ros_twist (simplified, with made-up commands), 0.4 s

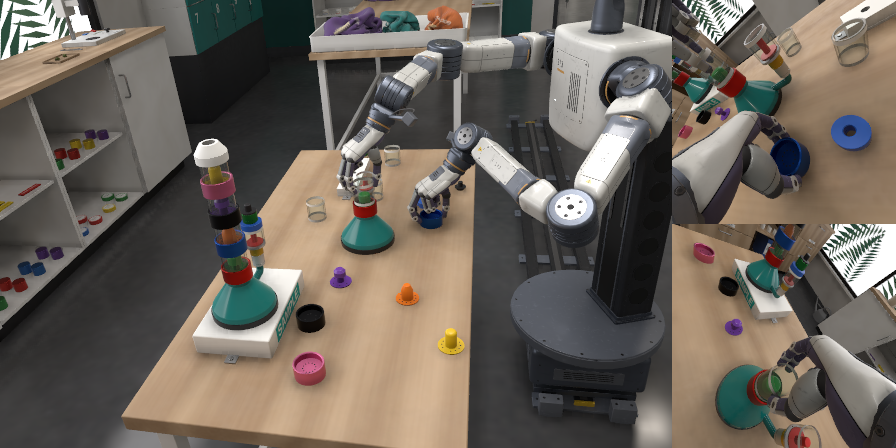R 695 129 157, 0 0 -100, 96 29 0, 43, tips 15 17 124, 24 75 125, 7 75 125, -10 43 56, -22 42 51. L 520 92 25, 0 1 -100, -100 -3 0, 52, tips 15 -13 125, 24 -80 125, 6 -80 125, -10 -43 56, -22 -42 51. Camera 861 1354 756, -6 -87 -49, -99 13 -10

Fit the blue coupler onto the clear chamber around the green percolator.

right_twist: {linear: {x: 0.000, y: 0.000, z: -0.022}, angular: {x: 0.00, y: 0.00, z: 0.00}}
right_gripper: {position: 0.028}
right_thumb: {thumb_x: -0.002, thumb_y: -0.015, thumb_z: 0.004}
right_index: {index_x: 0.001, index_y: 0.009, index_z: 0.002}
right_middle: {middle_x: 0.001, middle_y: 0.006, middle_z: 0.003}
right_ring: {ring_x: 0.000, ring_y: 0.000, ring_z: 0.000}
right_little: {little_x: 0.000, little_y: 0.000, little_z: 0.000}
left_twist: {linear: {x: 0.000, y: 0.000, z: 0.000}, angular: {x: 0.00, y: 0.00, z: 0.00}}
left_gripper: {position: 0.037}
left_thumb: {thumb_x: 0.000, thumb_y: 0.000, thumb_z: 0.000}
left_index: {index_x: 0.000, index_y: 0.000, index_z: 0.000}
left_middle: {middle_x: 0.000, middle_y: 0.000, middle_z: 0.000}
left_ring: {ring_x: 0.000, ring_y: 0.000, ring_z: 0.000}
left_little: {little_x: 0.000, little_y: 0.000, little_z: 0.000}
